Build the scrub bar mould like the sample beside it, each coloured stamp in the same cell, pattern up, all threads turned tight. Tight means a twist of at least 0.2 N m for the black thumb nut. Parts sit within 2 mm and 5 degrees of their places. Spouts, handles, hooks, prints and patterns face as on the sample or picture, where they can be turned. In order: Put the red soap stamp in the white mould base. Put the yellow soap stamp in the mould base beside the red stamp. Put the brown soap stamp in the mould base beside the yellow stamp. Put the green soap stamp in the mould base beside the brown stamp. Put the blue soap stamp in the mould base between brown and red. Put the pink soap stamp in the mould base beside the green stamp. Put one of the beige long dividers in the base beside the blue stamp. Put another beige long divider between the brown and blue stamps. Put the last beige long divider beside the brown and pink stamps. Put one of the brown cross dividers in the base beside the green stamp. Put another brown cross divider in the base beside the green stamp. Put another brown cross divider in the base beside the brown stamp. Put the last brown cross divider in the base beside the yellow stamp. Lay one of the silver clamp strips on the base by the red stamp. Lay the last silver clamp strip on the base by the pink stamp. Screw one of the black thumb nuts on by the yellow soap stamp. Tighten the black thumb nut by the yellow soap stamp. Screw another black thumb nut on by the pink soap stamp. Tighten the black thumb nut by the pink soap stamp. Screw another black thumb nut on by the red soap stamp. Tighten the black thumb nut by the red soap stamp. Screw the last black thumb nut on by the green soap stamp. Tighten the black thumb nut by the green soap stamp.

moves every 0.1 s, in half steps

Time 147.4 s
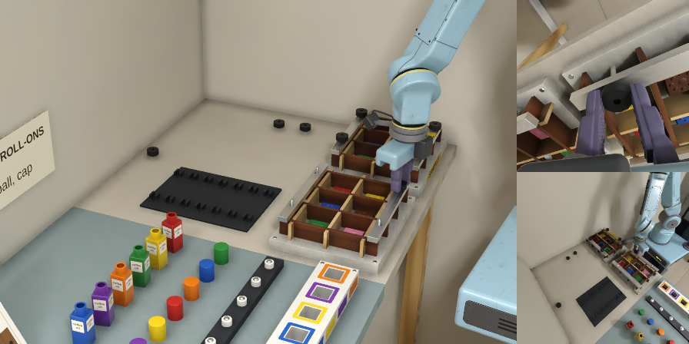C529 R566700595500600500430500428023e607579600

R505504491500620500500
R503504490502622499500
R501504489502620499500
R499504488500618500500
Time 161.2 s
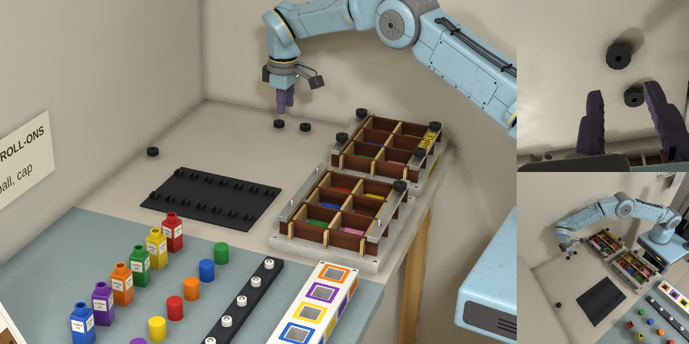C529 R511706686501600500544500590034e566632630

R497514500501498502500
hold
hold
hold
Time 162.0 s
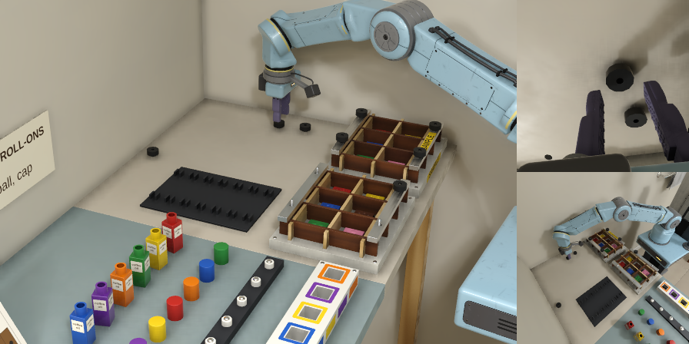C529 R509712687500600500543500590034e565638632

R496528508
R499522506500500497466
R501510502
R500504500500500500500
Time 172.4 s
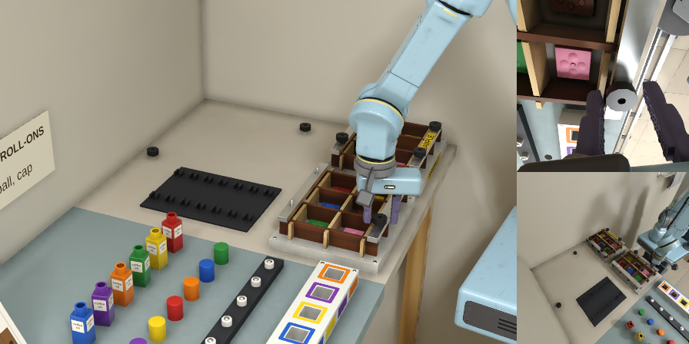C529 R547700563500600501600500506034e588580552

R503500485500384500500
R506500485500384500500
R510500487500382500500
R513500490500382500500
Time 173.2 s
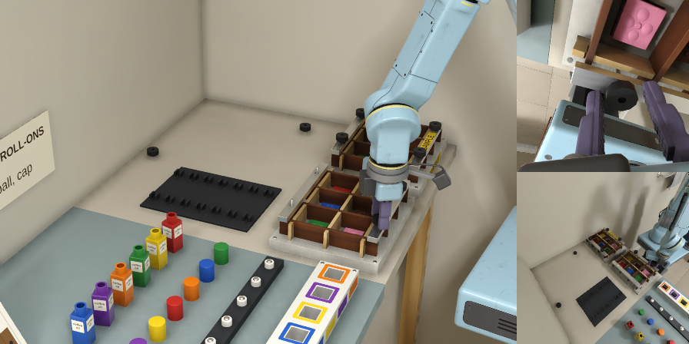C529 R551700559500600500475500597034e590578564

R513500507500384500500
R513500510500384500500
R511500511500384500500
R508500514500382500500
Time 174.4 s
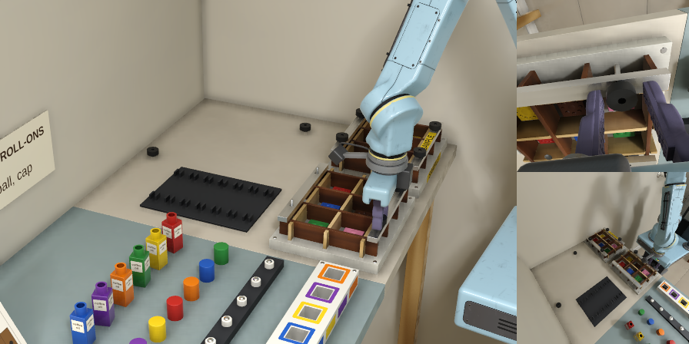C529 R551700567501600501477501403033e591581589

R487500500500404500500
R492500496498428501500
R496500498500458500500
hold
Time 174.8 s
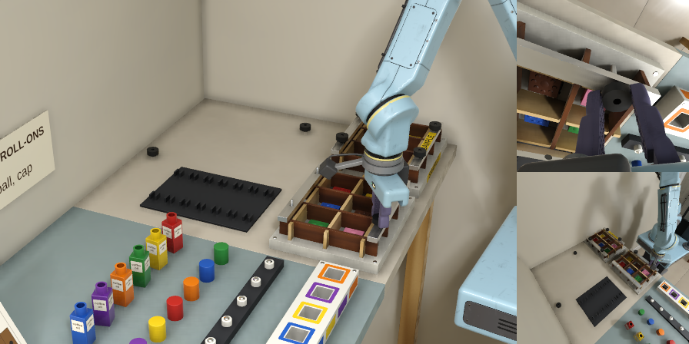C529 R550700566500600501523501403023e589584595

hold
R501502502500528500500
R506504501500558500500
R507504500500586500500
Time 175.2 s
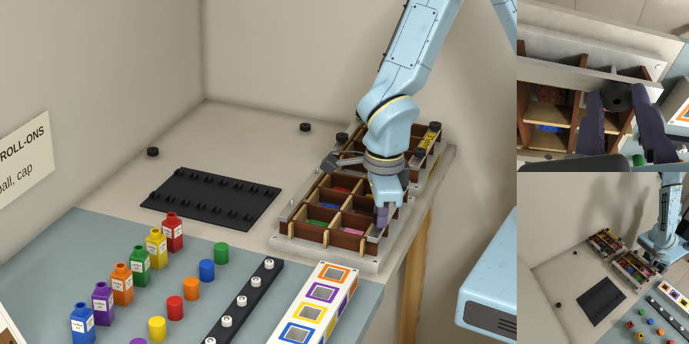C529 R551700566500600500495500400023e590583594

R509504498500606500500
R509504495500616500500
R508504494500620500500
R507504492500622500500
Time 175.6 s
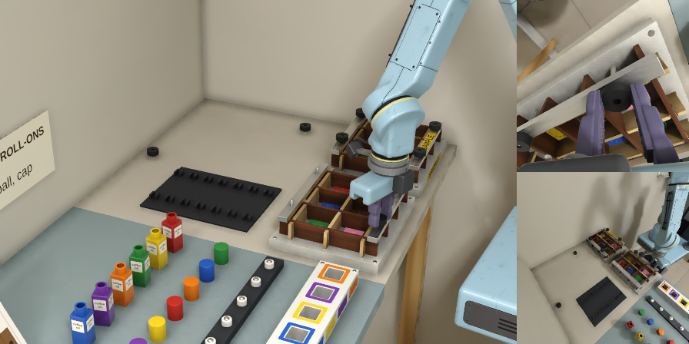C529 R553700565500600500422500437023e591580585

R505504491500622500500
R503504490500620500500
R501504489500622500500
R497504490500620500500
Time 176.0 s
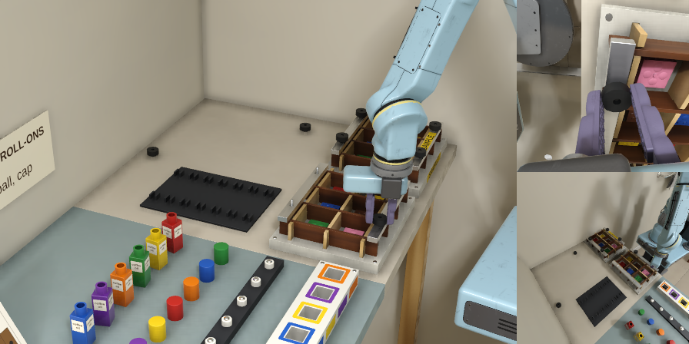C529 R553700562500600500402500520023e591578577

R497504490500622500500
R493504490500622500500
R491504492500624500500
R491504495500624500500
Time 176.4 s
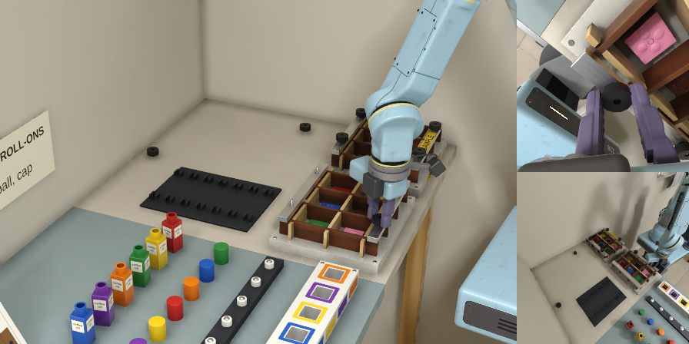C529 R551700560500600500454500589023e591578569

R489504496499622498500
R489504499499620498500
R488504501499620498500e492504460
R490504503499620498500e491506462
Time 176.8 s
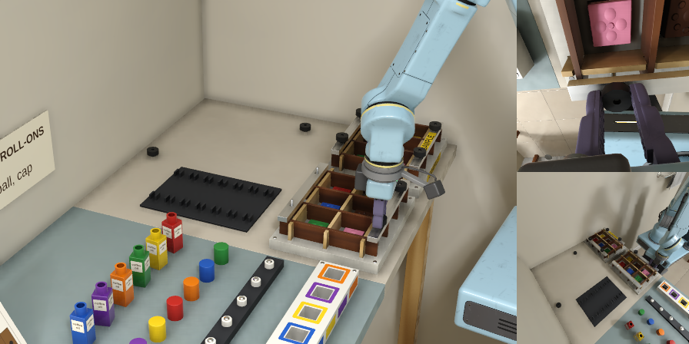C529 R549700560500600500539500592023e590578561

R491504505500622500500
R492504506500622500500
R495504509500622500500
R496504511500622500500
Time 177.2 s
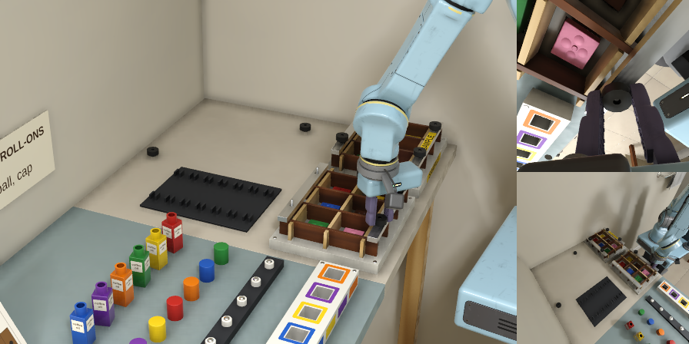C529 R547700562500600501596500528023e589579555

R499504511500624500500
R500506510500622500500
R503506510500620500500
R505506509498620501500
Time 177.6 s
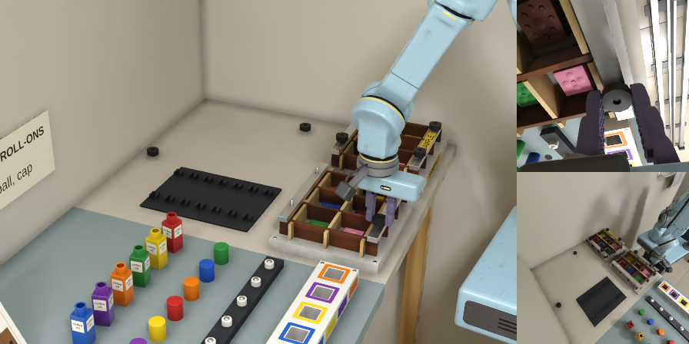C529 R548700565501600500582500443023e588580548

R508506507500620500500
R508506504500620500500
R510506503500620500500
R510506500500620500500
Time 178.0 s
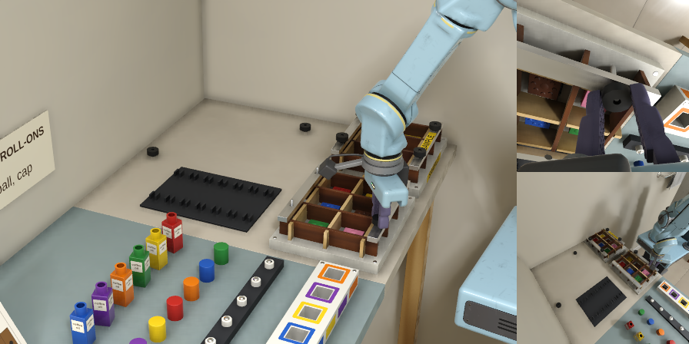C529 R550700566501600500508500400023e588582540

R509506498500620500500
R508506497500600500500
R505506496500578500500
R502506499501546502500
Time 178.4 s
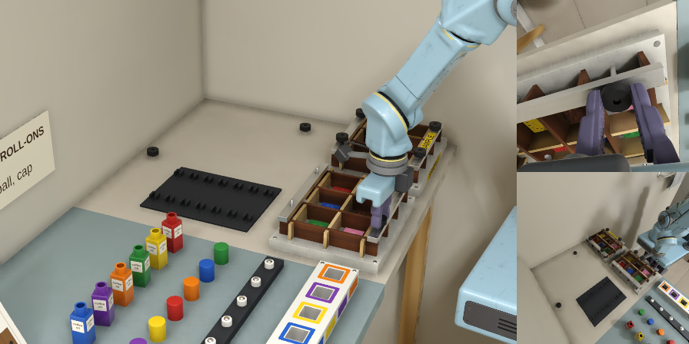C529 R552700565500600500446500416023e588585530

hold
R498506501502506499500
hold
hold
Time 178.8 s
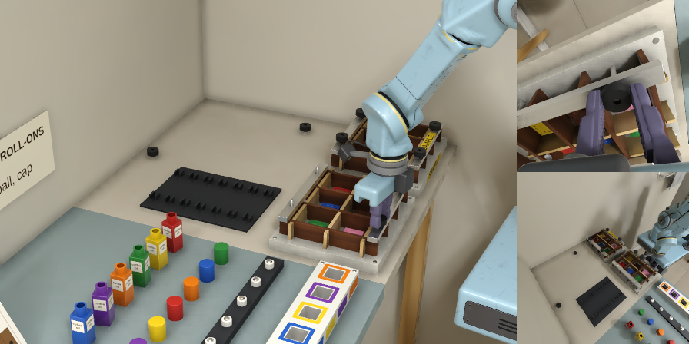C529 R552700565501600500443500418023e588586529

R498506501501502502511
hold
hold
hold
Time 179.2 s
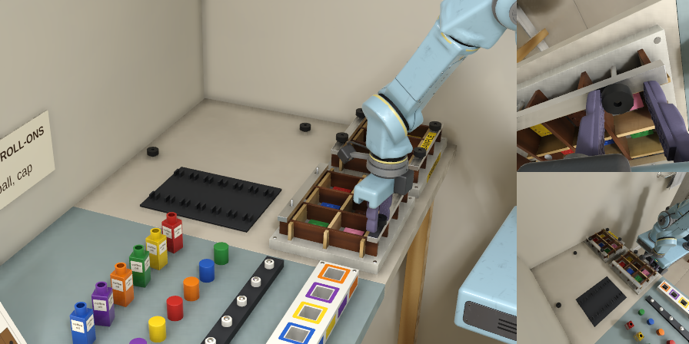C529 R552701566500600500443500418034e587586529

R500498500500498500500
R498498504500476500500
R497496510500450500500
R493496508500420500500
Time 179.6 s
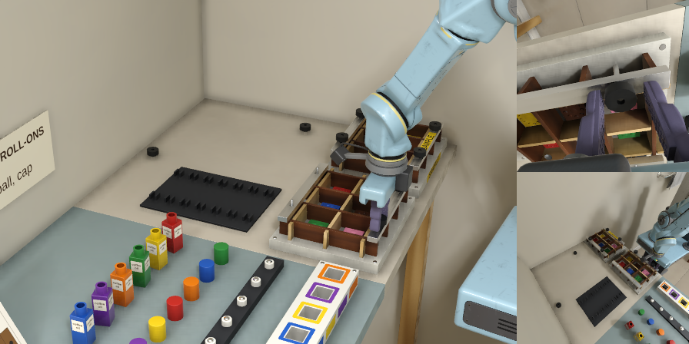C529 R552701567500600500466500406034e588585532

R488498504500396500500
R484500499500384500500
R483500498500382500500
R485500494500382500500
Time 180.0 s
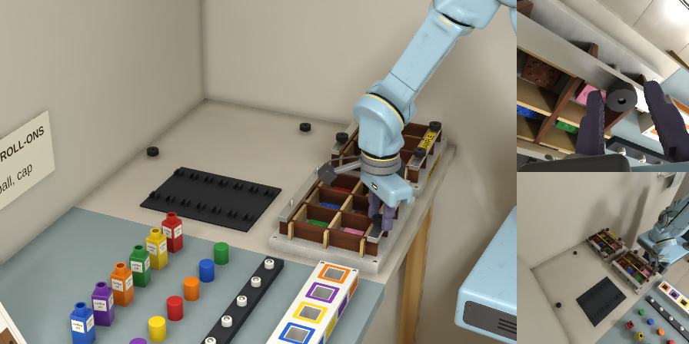C529 R549701567501600501549500413034e588582542

R487500490500382500500
R490500487500382500500
R493500485500382500500
R496500485500382500500
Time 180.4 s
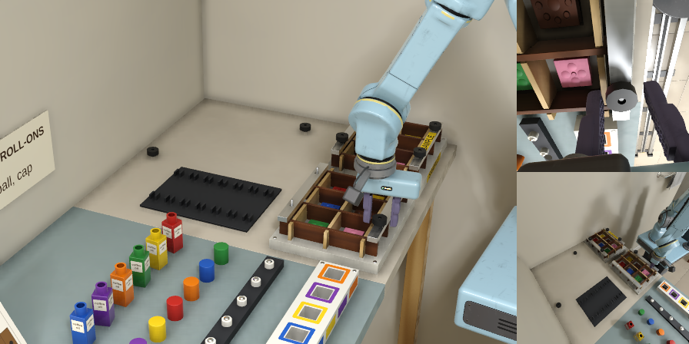C529 R547701564500600501599500484034e588580550

R501500484500384500500
R503500485500384500500
R506500485502382499500
R510500487502382499500
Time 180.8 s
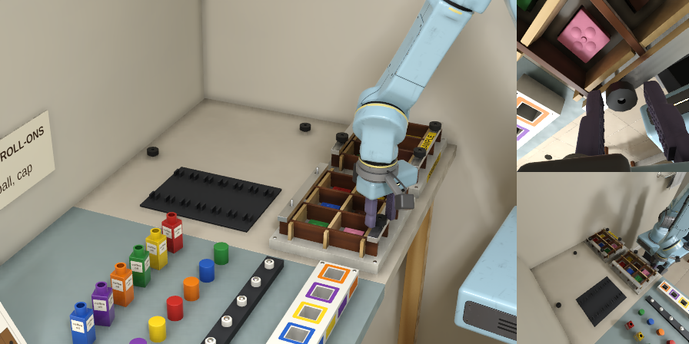C529 R547701560500600501576499565034e588579556

R513500490500382500500
R515500493499382498500
R516500495500382500500
R516500501500384500500
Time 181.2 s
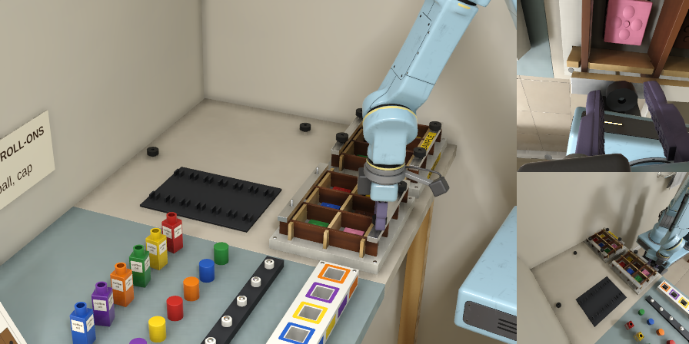C529 R551701559500600501497499600034e590578562

R515500503500382500500
R513500507500384500500
R515500509500384500500
R511500511500382500500
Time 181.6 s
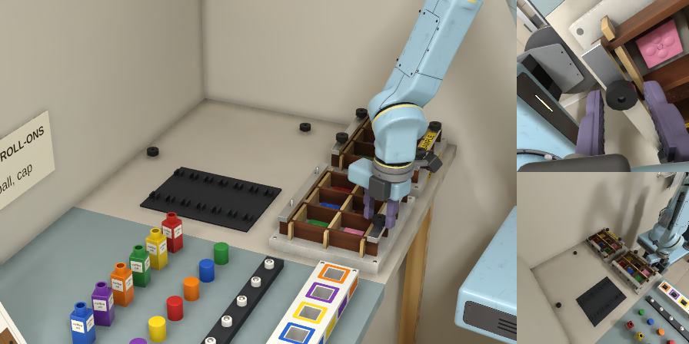C529 R554701561500600501421500561034e591578569

R508500514500382500500
R504500515500382500500
R501500517500384500500
R498500517502384499500
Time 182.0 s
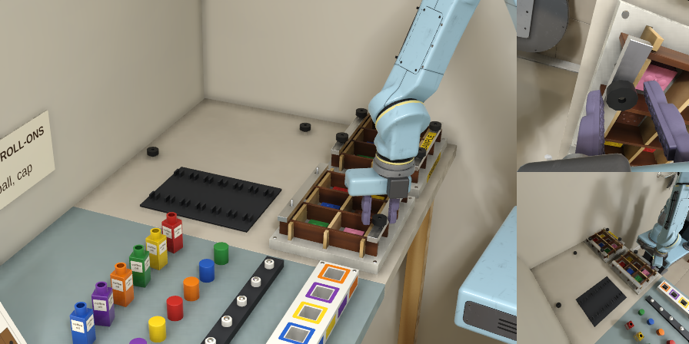C529 R554701564500600501403500477034e592578577

R495500516500384497500
R491500512499384498500
R487500510499384498500
R486500505500382500500
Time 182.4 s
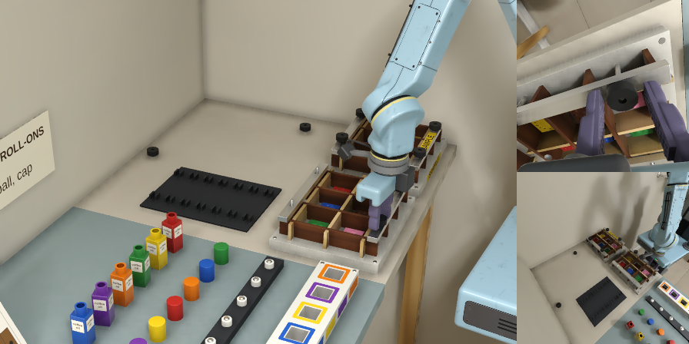C529 R552700566501600501456501410034e591581587

R484500502500384500466
R489500499499402498500
R492502496499428498500
R495500496500458500500
